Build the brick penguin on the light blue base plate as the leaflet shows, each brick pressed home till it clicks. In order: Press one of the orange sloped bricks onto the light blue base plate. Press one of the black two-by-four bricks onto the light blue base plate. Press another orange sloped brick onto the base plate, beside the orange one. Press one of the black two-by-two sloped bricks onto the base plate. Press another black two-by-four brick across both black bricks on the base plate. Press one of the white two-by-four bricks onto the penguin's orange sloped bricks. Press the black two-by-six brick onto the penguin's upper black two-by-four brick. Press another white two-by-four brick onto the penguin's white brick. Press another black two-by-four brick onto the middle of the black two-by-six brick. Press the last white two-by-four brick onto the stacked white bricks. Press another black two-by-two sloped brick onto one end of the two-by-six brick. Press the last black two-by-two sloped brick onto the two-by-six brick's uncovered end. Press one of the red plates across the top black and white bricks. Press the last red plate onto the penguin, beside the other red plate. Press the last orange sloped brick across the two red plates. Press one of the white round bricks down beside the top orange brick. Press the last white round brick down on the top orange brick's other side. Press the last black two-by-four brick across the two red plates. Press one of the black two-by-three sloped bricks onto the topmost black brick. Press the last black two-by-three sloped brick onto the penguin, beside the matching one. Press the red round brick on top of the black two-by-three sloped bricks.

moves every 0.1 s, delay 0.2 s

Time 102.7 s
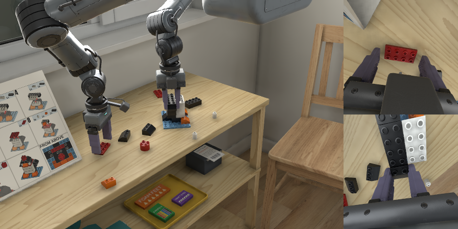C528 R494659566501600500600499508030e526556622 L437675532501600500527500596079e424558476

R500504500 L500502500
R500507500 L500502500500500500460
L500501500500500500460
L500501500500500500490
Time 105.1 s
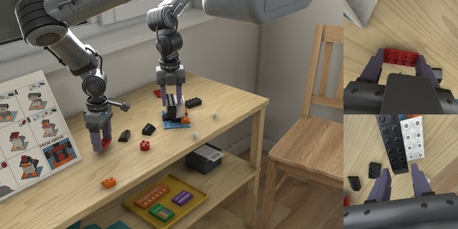C528 R493655567501600500600499504040e527554625 L437673533500600500530500595063e423557476

R488502565500533500500 L544479534499524499500e499501541
R486508562500532500500 L543482532499524500500e502502547
R486511562500531500500 L544484533500524500500e506502551
R487513562501530500500 L546486534500524499500
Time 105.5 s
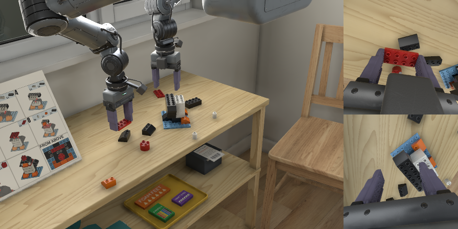C528 R489651593501600499590499457076e538551637 L455662545501600500561500579063e422555490

R488516561501530500500 L546487534499524500500
R488519555500529501500 L546488534499524500500
R490521547500527501500 L545489534500524500500e523499554
R494522529501519500500 L541493531500523500500e524496549
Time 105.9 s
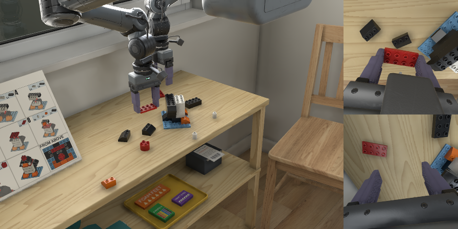C528 R484657621501600500560499420078e545554641 L475655560500600499586500551063e427556513

R497520512501510501500 L535497526500521500500e524489545
R498512502500504501500 L523504516500516500500e518491531
L512508509500510499500e511499515
L504506503500505499500
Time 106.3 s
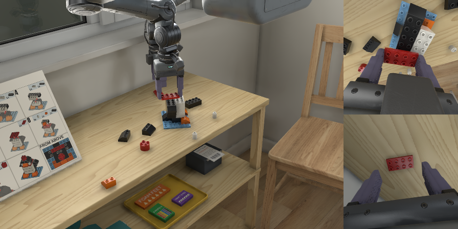C528 R481666635500600499534499406078e544559638 L494652573500600499598500518063e439554535

hold
hold
hold
R500513500 L500503499
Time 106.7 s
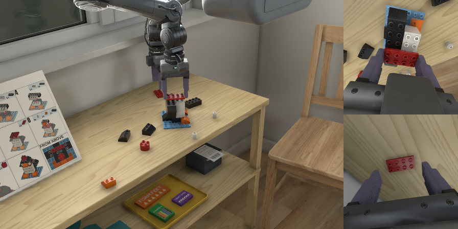C528 R481667635500600499533499406078e544560638 L497654575501600499600500508063e442554539

R500524500500501500500 L499506499500499500500
R500523498 L499505498
R500516500501500500460 L500503499
R500510501501500500460 L500502501
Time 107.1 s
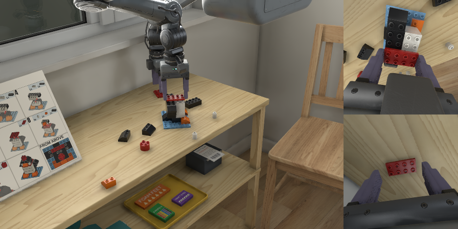C528 R481673635500600499532499405078e543563635 L497655575501600499600500509063e442555539

R500505501500500500460 L500503501
R500503500 L500507500
L500511500
L500512500
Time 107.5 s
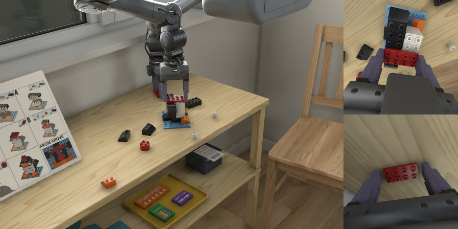C528 R481678635500600500532500405078e542566633 L497656575501600499600499509063e442556538

R501501500500500500460
R501501501500500500460
R501501500500500500490
R501501500500500500490
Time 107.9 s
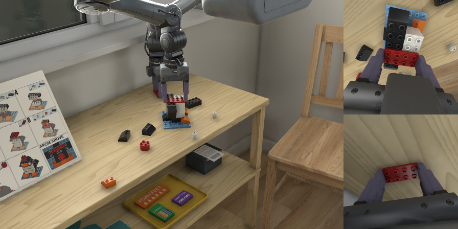C528 R481678635500600500532500405063e541566632 L497657575501600499600499509063e442556538

R501501500500500500490
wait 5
L500505500
L500501500500500500510
L500500500500500500509
hold
hold
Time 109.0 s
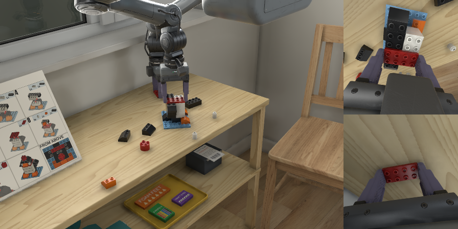C528 R481678635500600500532500405063e541566632 L497657575501600499600499508063e442556538

hold
hold
R501499500e499496501 L500498500
R501489499500497500500 L500487500
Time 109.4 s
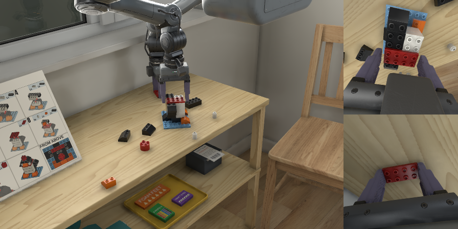C528 R481678635500600500532500405063e541566632 L497657575501600499600499509072e442556538

R501477495500493500500 L498478496500499500474
R506471481500482500500 L489482479500495501500
R511470464500472500500 L479493459500491500500e475493467
R515473453500468499500 L474501448500490500500e471495455
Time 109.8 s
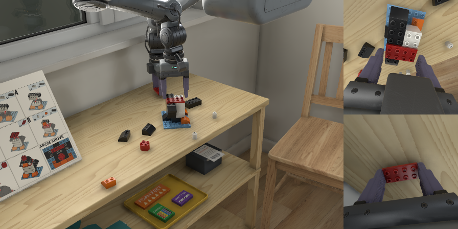C528 R482673634500600500537500407063e543562635 L497652574501600499600499509058e440553538

R515475451499467499500 L473504446500491500500e474498449
R515476452499467499500 L474506448500491500500e477499444
R516477452500467499500 L474507448499491500500e481498441
R516478450500466500500 L474508447499492500500e486497438
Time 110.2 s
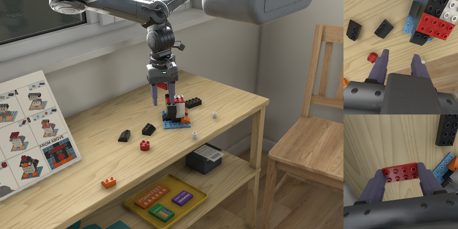C528 R487660615500600500575500434063e545554641 L485651554500600500597500523046e428551519

R516482451499466500500 L474508448500492500500e490494433
R515490457500467499500 L474509449500492500500e495492429
R511499465500471499500 L473509449500492500500e503491426
R506509480499483499500 L474510448500492500500e511491424
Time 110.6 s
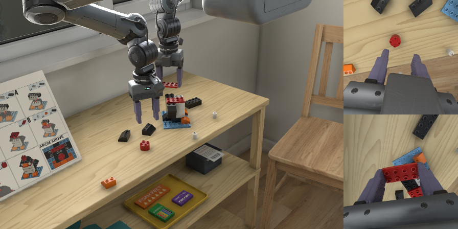C528 R493651594500600500598500481063e540548639 L473654531500600499593500536046e421550491

R502515494500494500500 L475510448500492500500e519491425
R501511500 L474511450500491500500
L474512451500491500500
L476513455500492500500
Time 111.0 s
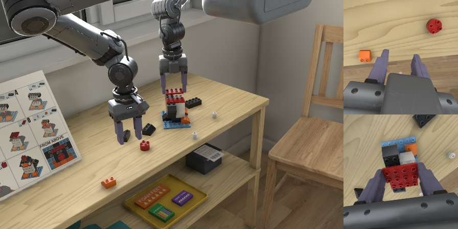C528 R496653584501600500600499509063e535549635 L462658511501600499589500546046e424546458

L481513462501493500500
L488514476501494500500
L494513488500496500500
L497508497
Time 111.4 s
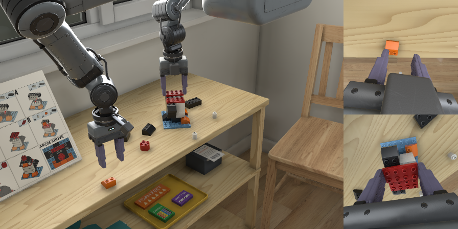C528 R496654584500600500600500509063e535550635 L449664489501600500581499558046e434540437

L499503499
hold
hold
R500502499500501500500 L500510501
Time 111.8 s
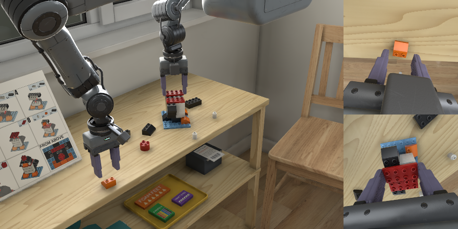C528 R496654584500600500600500509063e535550635 L448668485501600500579499561046e434541437

R500505498 L499520501
R501505498 L500520501
R500503499 L500514500500500500460
R500502500 L500509500500500500460
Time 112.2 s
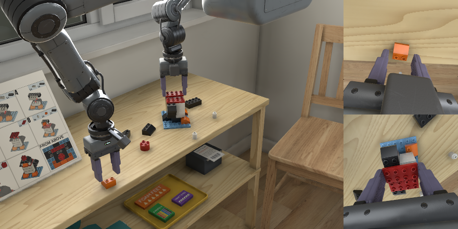C528 R496655583501600500600499508063e535551634 L447672486501600500579499561046e432543440

R500503500 L500506500500500501460
R500507500 L500503500500500500460
R500512500 L500502500500500500469
R500512500
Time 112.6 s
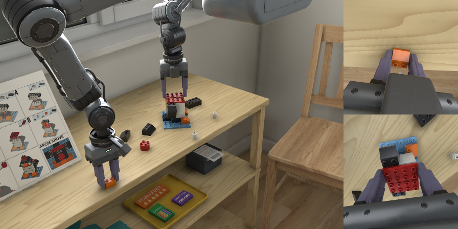C528 R496657583500600500600500508063e535551634 L447677486500600500579500561031e431546443

hold
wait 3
R500505500
R500501500500501500510
R500500500500501500509e499497500
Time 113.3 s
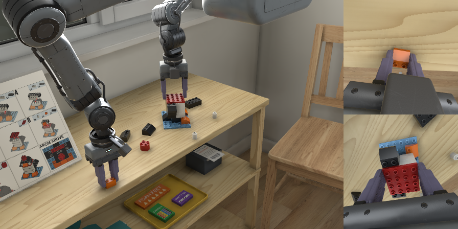C528 R496657583501600500600499509063e535552634 L447677486500600500579500561031e431546443

hold
hold
R501498500 L501500500500501500500
R501485501 L503491505500506500500
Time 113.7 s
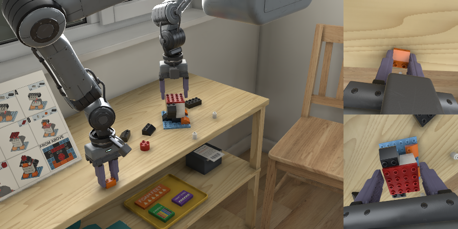C528 R496657583501600500600499508071e535551634 L447677486500600500579500561031e431546443

R504474505500500500460 L507481512500513500500
R518481523500501500460 L515478529500522500500
R534495540500503500472 L525480544500530500500
R543506549500503500500e549493535 L530483552500533500500
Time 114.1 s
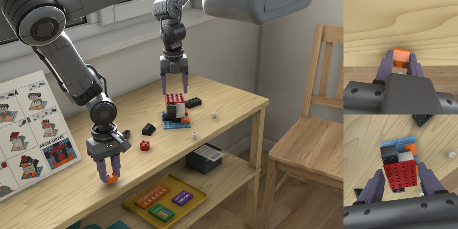C528 R497653583500600500600500508065e536548636 L449674487500600500583500555031e431545442

R542511548500503500500e551494530 L530484552499532500500
R537515542499503500500e549498523 L529485551499531500500
R532518536500502500500 L529486552500530500500
R521519524500502500500 L530487552500529500500
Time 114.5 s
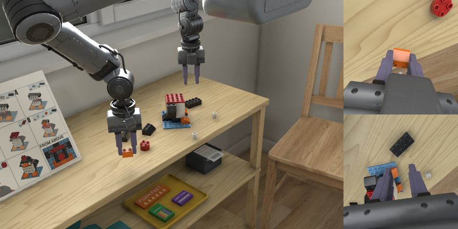C528 R514652603500600500600500503030e556544650 L462664509500600499600500507031e425550460

R510518511 L529486552499529500500e499508578
R503511504 L528487551499530500500e506503578
L529487552500530500500e513501573
L531488552500529500500e518498569
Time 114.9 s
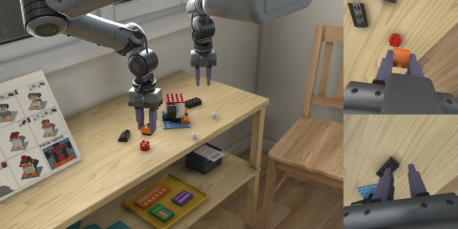C528 R525660613500600500600500500030e569547653 L476658532500600499592500461031e422555492

R500500500 L530488552500530500500
L530489553500531500500
L530490552500531500500e531482560
L528493548500531500500e532478554
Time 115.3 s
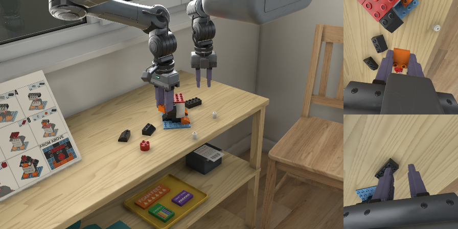C528 R525661614500600500600500501030e569547653 L490652555499600499564500424031e431554523

L523496542500529500500e530487540
L516503527500522500500
L508507514501515500500
L503506505501508500500
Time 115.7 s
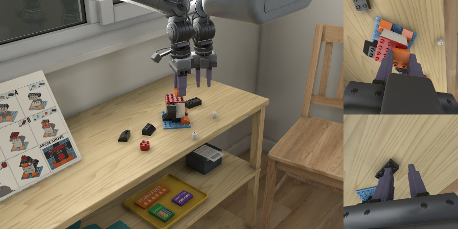C528 R525661614500600500600500500030e569547653 L501649574499600499527499404031e446548545

hold
hold
L500500500
L500501500
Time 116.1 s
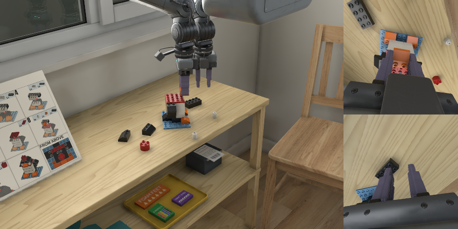C528 R525661614500600500600500500030e569547653 L505651580498600500508500400031e449548548

L499503500
L499505499
L499504499
L500503499
L500502500
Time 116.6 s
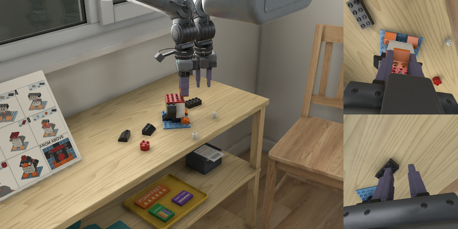C528 R525661614500600500600500500030e569547653 L505652580498600500508500400031e449549548

L500502500
L500505500
L500506500
L500505500
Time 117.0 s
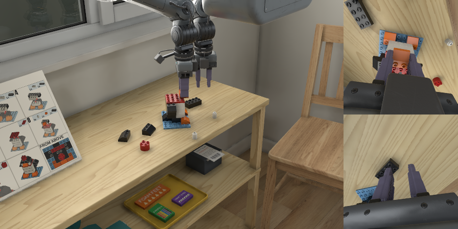C528 R525661614500600500600500500030e569547653 L505653579498600500508500400031e449550548

hold
hold
L500502500
L500500500500500500510
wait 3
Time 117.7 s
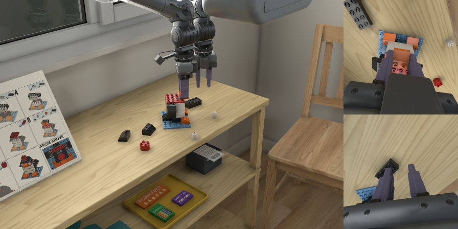C528 R525661614500600500600500500030e569547653 L505654579498600500508500400031e449550548

hold
hold
L500498500
L500488500
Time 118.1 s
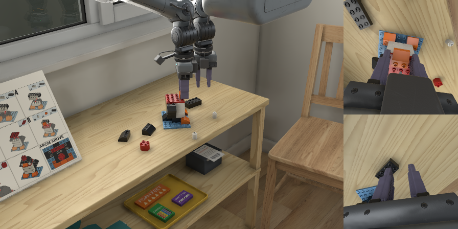C528 R525661614500600500600500500030e569547653 L505654579498600500508500400041e449550548

L501478498500498500490
L503476487500486500500
L507482475500473499500e492490495
L511500464500465499500e496498496
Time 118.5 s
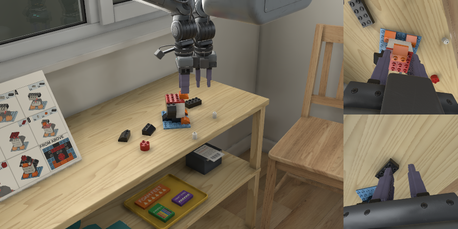C528 R525661614500600500600500500030e569547653 L505648578498600500512500401041e448548548

L512518458500461500500e498518492
L514529457500461500500
L513533459500464500500
L511532466500468499500
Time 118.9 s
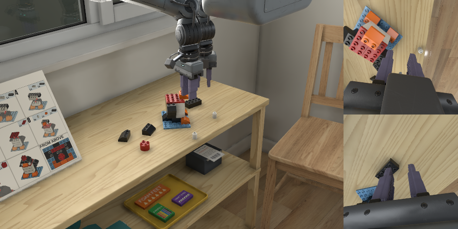C528 R525661614500600500600500500030e569547653 L508648564499600500556500417031e445549545

L508529474500473499500e501534478
L504524484500483500500e502526483
L502518493500491500500
L500510499
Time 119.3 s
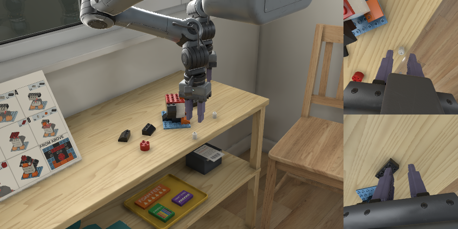C528 R525661614500600500600500500030e569547653 L513664548500600499590500457031e446566536

hold
hold
hold
L500510501
L499520501
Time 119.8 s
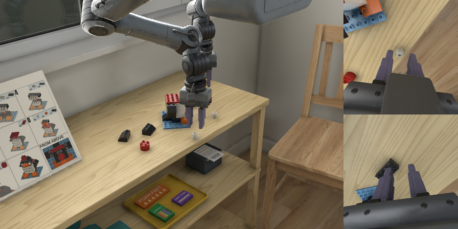C528 R525661614500600500600500500030e569547653 L513668547500600499592500462031e446570534

L500519499
L500514499500500500470
L500510501
L500506501
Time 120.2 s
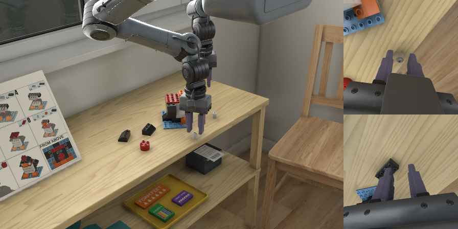C528 R525661614500600500600500500030e569547653 L513673547500600499592500462031e447573532

L500503500
hold
hold
hold
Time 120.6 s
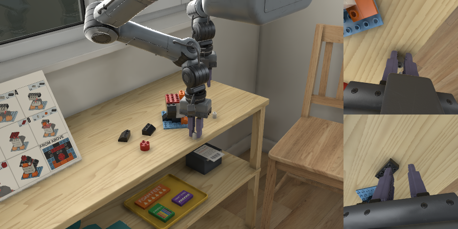C528 R525661614500600500600500500030e569547653 L513677547500600499592500462015e448574532

hold
L500486501500499500500
L499470504500497500500e494484507
L495457515500494500500e493475513
L492451527499491500500e494464521
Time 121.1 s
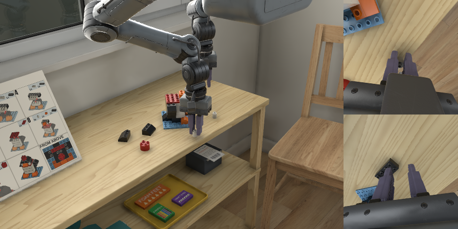C528 R525661614500600500600500500030e569547653 L513673547500600500593500463015e447574532

L488454537499488500500e497457525
L486460546499486500500e500452526
L484468552499485500500e503460521
L484477555500484500500e505476514
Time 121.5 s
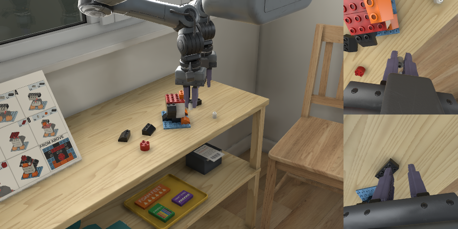C528 R525661614500600500600500500030e569547653 L509652561500600499597500478015e444558540

L485492551500483500500e507491510
L488506543500485500500
L493516525501491500500
L498520507
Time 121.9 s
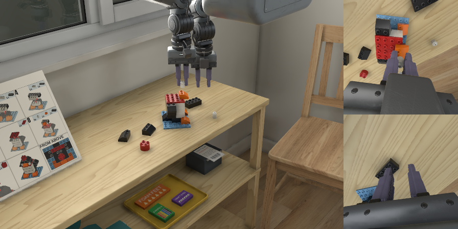C528 R525661614500600500600500500030e569547653 L503645584501600498600500503015e447547547

L500513499
L500505499
hold
hold
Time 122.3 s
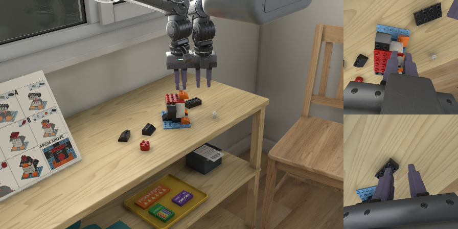C528 R525661614500600500600500500030e569547653 L502651588501600499600499508015e450551548

L500502498
L500505497
L500504498
L500503500
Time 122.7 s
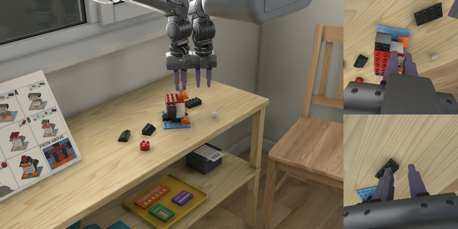C528 R525661614500600500600500500030e569547653 L502652588501600499600500508015e450551548

L500502500
L500502500
L500504500
L500506500
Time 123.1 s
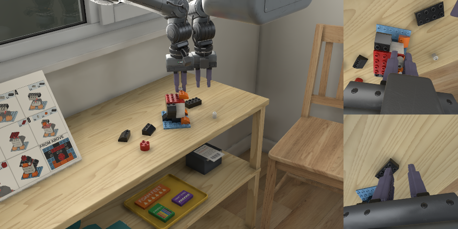C528 R525661614500600500600500500030e569547653 L502654587501600499600499508015e450552548

hold
hold
hold
L500501500500500500510
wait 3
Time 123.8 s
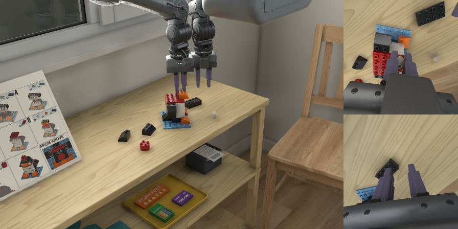C528 R525661614500600500600500500030e569547653 L502655587501600499600500507015e450553548

L500500500
hold
R500500497 L500497500
R504500485 L500486499500501500500
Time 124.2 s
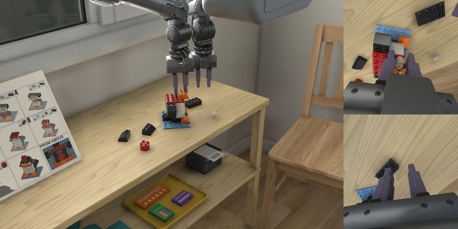C528 R525661614500600500600500500030e569547653 L502655587501600499600499507025e450553548

R508500470 L497475497500505500538
R511501455 L483480486500521500500e483477491
R514502444 L468491474500538500500
R514505442e470522480 L458502465500544500500
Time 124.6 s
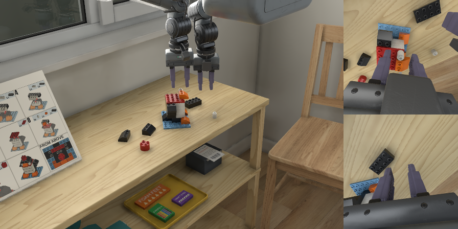C528 R526661607500600500600500500030e567549652 L502649587501600499600499504039e448549547

R513508449 L455511461499545500500
R508513468 L455516462500545500500
R505515484 L455518463500545500500e476487464
R502510495 L455520463500544500500e480487466
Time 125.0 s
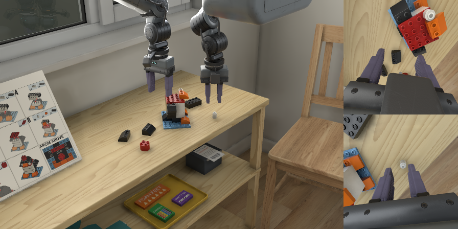C528 R531663583500600500600500500030e555558645 L484649573500600499583500444063e435541536

L456521464500544500500e483494465
L461522467500542500500e485509459
L467522472500538500500e487519454
L478521481500527500500e494522466
